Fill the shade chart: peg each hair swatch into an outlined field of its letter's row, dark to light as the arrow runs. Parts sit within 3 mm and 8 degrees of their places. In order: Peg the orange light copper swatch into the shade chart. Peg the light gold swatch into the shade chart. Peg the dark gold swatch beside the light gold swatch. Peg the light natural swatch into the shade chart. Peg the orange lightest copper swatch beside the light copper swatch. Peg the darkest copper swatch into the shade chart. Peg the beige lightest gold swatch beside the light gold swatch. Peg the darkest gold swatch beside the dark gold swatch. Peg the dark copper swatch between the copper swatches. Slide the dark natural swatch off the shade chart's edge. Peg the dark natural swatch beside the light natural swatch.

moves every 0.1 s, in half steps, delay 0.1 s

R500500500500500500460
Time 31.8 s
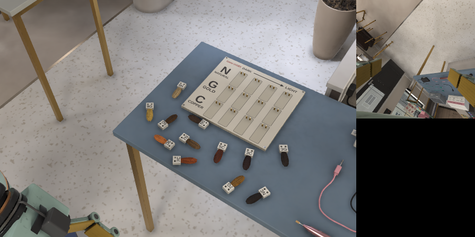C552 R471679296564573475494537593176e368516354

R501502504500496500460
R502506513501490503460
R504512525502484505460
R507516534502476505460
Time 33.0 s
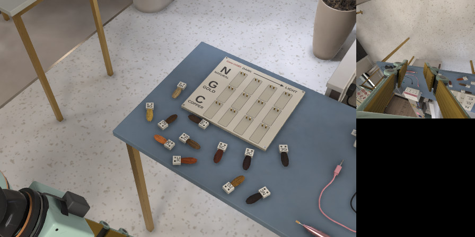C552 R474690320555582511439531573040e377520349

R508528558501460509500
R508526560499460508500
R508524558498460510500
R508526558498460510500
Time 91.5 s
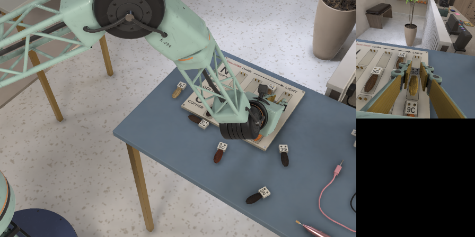C552 R571754467546556569583501444024e474604402

hold
R498500499500502500500
hold
hold
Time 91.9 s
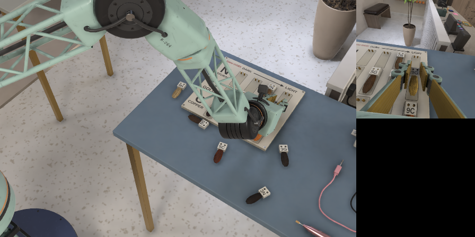C552 R572755467548556568582500442024e474604403

R499508502
R501516503
R502520501
R500516500
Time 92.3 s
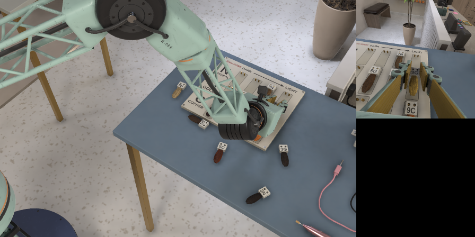C552 R572757467547556568582500443024e475606403

R501512498
R500514500
R500516500
R500516500
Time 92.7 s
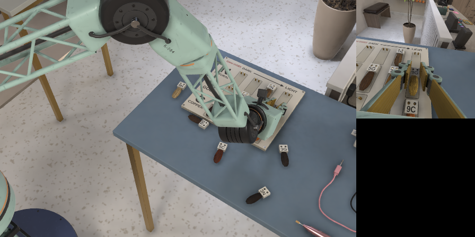C552 R572760467548556568582500443024e476608403

R500510500
R500504500
hold
hold
R500504500500500500515
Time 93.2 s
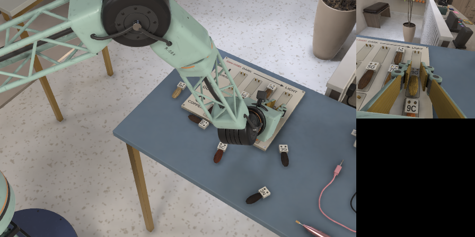C552 R572761467548556568582500442024e476610403

hold
hold
hold
R500494500
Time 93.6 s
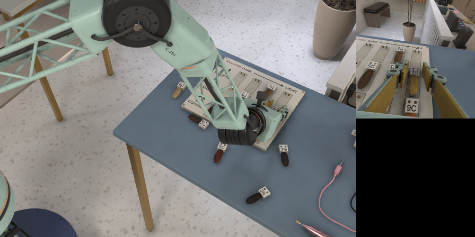C552 R572762467548556568582500443040e476610403

R500484500
R501474492500498500500
R501468479500492500500
R503468463500484500500
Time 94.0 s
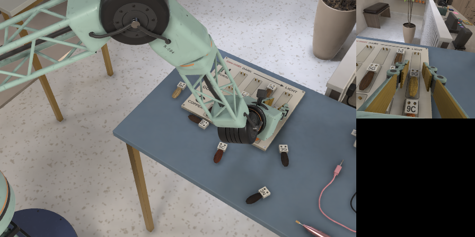C552 R572759467548556568582500443040e476608403

R504470448500476500500
R506478432502468501500
R505486417502462501500
R504494408504458501500
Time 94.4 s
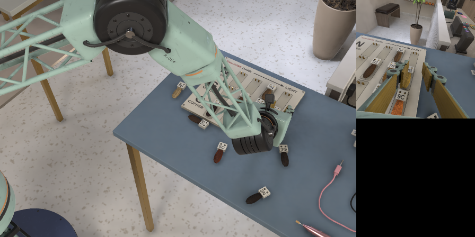C552 R572753457538556574589499455040e476607392

R503500405504458501500
R504510412504462501500
R502518424502466501500
R502528441503474499500
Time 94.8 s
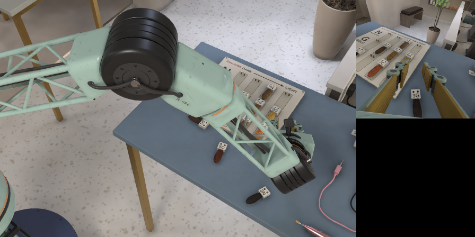C552 R573752438515556582598500482040e480619375

R500536460503482499500
R501540475503490499500
R499540491502496501500
R500534500
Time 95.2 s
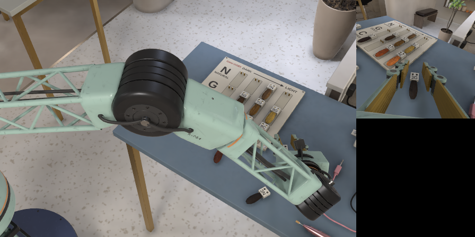C552 R574759429503555583600500496040e484633368

R499522502
R500512500
hold
hold
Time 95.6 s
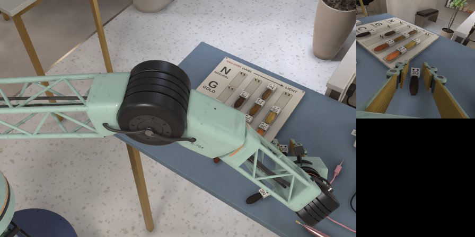C552 R574764429503555584600500497040e485638368

hold
R500500500500500500460
hold
hold
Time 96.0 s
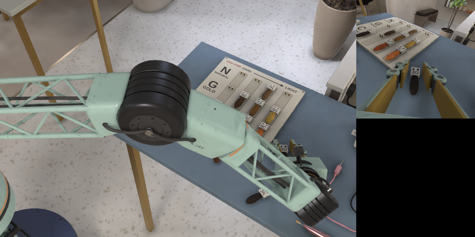C552 R574764429503555584600500496040e485638368

hold
hold
hold
R500498500
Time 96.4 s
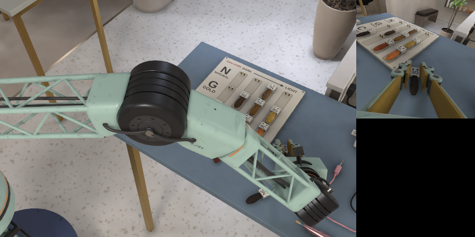C552 R574764429503555584600500496024e485639368

R500488500
R499474502
R490464516498504499500
R479458535498508499500
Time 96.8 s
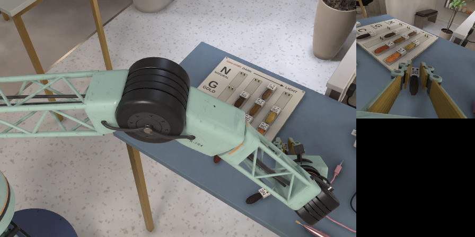C552 R574761429503554584600500496024e484636368

R463460559498514499500
R453466576499518502500
R443476596499522502500
R437484609499524502500
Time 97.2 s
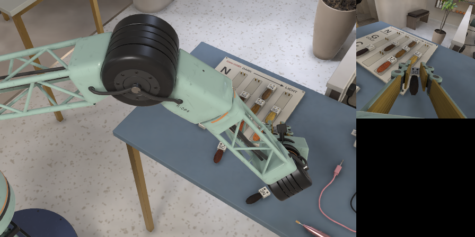C552 R566753442514554583599499483024e480619375

R430492615497526501500
R428496614497528501500
R429502612499528502500
R432504609499526502500
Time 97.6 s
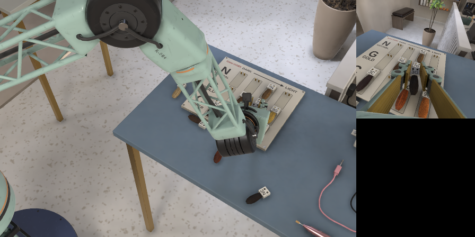C552 R551752466531554578593499463024e474602394

R440508599499522502500
R446508589499520502500
R457508570499516502500
R467510556500514500500
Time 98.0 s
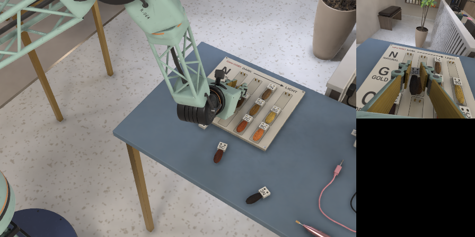C552 R539753485543555572586500448024e468595415

R478508537500510500500
R485506522500506500500
R492502510
hold
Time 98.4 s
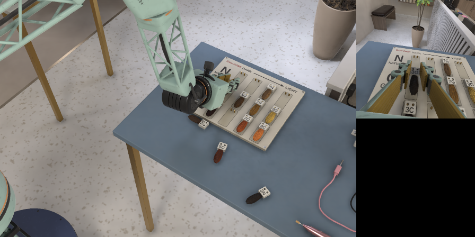C552 R535755492548555568582500443024e465594426

hold
R500500500
hold
R500506500500502500500
